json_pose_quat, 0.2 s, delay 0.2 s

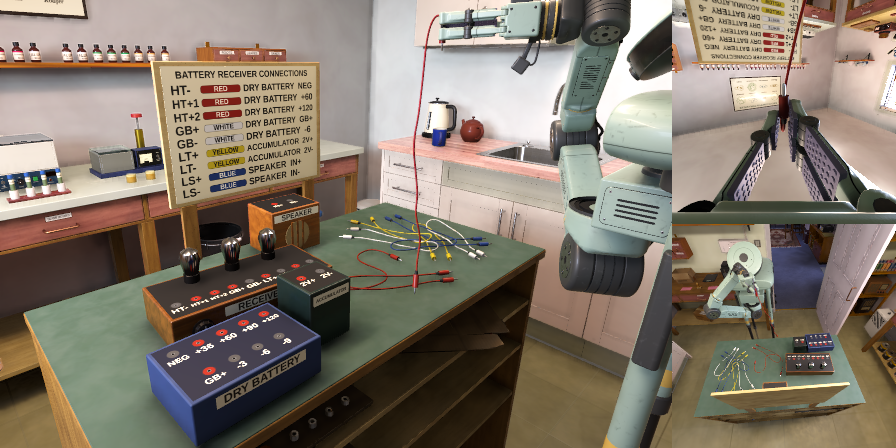R 520 95 542, 90 44 -4, -44 90 0, 10. Base. Camera 26 837 482, 68 -64 -35, -68 -73 1
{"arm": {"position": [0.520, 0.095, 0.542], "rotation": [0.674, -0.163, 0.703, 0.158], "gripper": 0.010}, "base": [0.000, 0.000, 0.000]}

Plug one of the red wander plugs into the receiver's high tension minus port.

{"arm": {"position": [0.544, 0.174, 0.466], "rotation": [0.655, -0.167, 0.721, 0.154], "gripper": 0.000}}
